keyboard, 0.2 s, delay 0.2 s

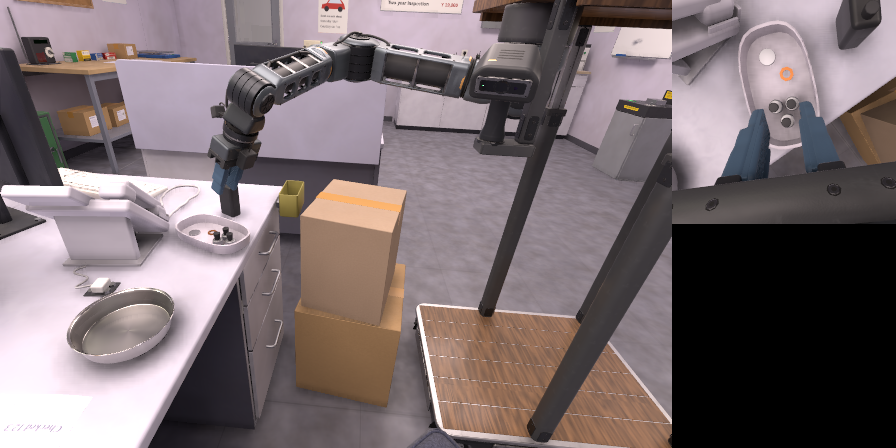R -238 302 713, -37 91 17, 53 6 84, 30. Camera 452, 2 48 88, 100 -4 0

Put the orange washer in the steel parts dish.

> a3 f3 w1 i1 q1
